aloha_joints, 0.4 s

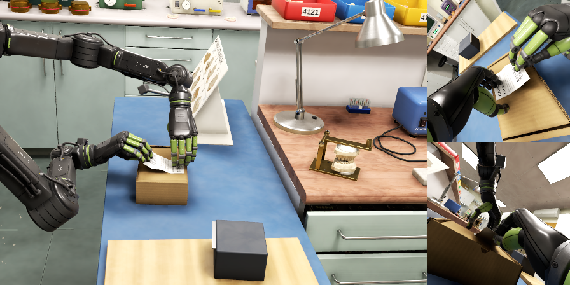R joints 37 9 -89 93 -65 -100 93, 485 2 102, 89 -21 -41, 39 -10 91, 0, tips 15 42 123, 20 52 125, 4 54 125, -12 50 120, -27 50 109. L joints 78 13 -85 51 -70 68 114, 567 15 86, 3 5 -100, 12 99 6, 50, tips 15 -14 125, 21 -79 125, 4 -79 125, -12 -81 122, -27 -83 109. Torso joints 440. Base. Camera 240 -1293 778, 29 86 -43, 96 -28 8
[1.369, 0.227, -1.479, 0.898, -1.228, 1.188, 1.984, 0.52, 0.015, -0.014, 0.125, 0.021, -0.079, 0.125, 0.004, -0.079, 0.125, -0.012, -0.081, 0.122, -0.027, -0.083, 0.109, 0.645, 0.161, -1.556, 1.619, -1.139, -1.741, 1.621, 0.00, 0.015, 0.042, 0.123, 0.020, 0.052, 0.125, 0.004, 0.054, 0.125, -0.012, 0.050, 0.120, -0.027, 0.050, 0.109, 0.440, 0.000, 0.000, 0.000]

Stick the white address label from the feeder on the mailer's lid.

[1.363, 0.219, -1.489, 0.884, -1.238, 1.188, 1.981, 0.56, 0.015, -0.014, 0.125, 0.021, -0.083, 0.126, 0.004, -0.082, 0.127, -0.012, -0.080, 0.121, -0.027, -0.083, 0.109, 0.647, 0.164, -1.554, 1.624, -1.136, -1.740, 1.618, 0.00, 0.015, 0.045, 0.122, 0.020, 0.049, 0.124, 0.004, 0.053, 0.124, -0.012, 0.050, 0.120, -0.027, 0.050, 0.109, 0.440, 0.000, 0.000, 0.000]
